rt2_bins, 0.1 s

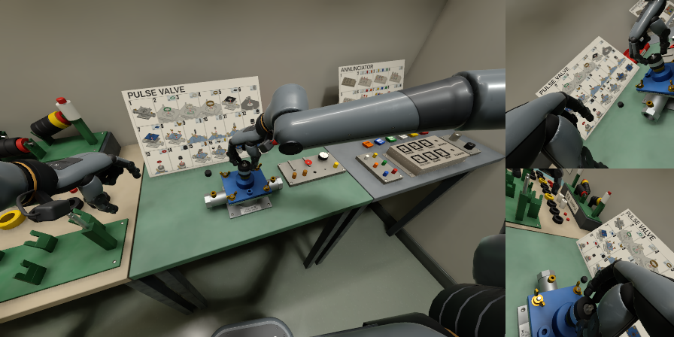R 515 -40 170, 1 0 -100, 64 77 1, 36, tips 16 21 123, 26 74 125, 6 74 124, -14 43 56. L 418 241 219, 19 -5 -98, -95 24 -20, 46, tips 17 -4 124, 27 -89 125, 6 -44 75, -13 -40 66. Base. Head -8 45. Camera 131 -11 534, 70 -10 -71, -14 -99 0

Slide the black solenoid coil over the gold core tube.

0 128 128 134 128 128 128 138 128 126 128 128 130 128 128 130 128 128 128 129 128 128 128 128 128 128 132 128 128 128 128 128 128 128 128 128 128 128 128 128 128 128 128 128
